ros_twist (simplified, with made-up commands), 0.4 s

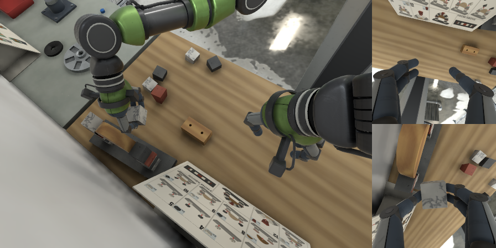R 657 -356 226, -8 -5 -100, -79 -60 9, 38, tips 0 -28 144, 12 28 146, -12 28 146. L 530 -32 321, -12 -1 -99, 20 -98 -1, 60, tips 0 39 145, 12 -38 146, -12 -38 147. Base. Camera 722 -28 739, -23 -36 -91, -66 74 -13

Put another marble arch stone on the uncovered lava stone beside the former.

right_twist: {linear: {x: 0.108, y: 0.074, z: -0.052}, angular: {x: 0.57, y: 0.10, z: -0.81}}
right_gripper: {position: 0.023}
right_thumb: {thumb_x: 0.000, thumb_y: 0.000, thumb_z: 0.000}
right_index: {index_x: 0.000, index_y: 0.000, index_z: 0.000}
right_middle: {middle_x: 0.000, middle_y: 0.000, middle_z: 0.000}
left_twist: {linear: {x: 0.000, y: 0.000, z: 0.000}, angular: {x: 0.00, y: 0.00, z: 0.00}}
left_gripper: {position: 0.060}
left_thumb: {thumb_x: 0.000, thumb_y: 0.000, thumb_z: 0.000}
left_index: {index_x: 0.000, index_y: 0.000, index_z: 0.000}
left_middle: {middle_x: 0.000, middle_y: 0.000, middle_z: 0.000}
cmd_vel: {linear: {x: 0.000, y: 0.000}, angular: {z: 0.000}}
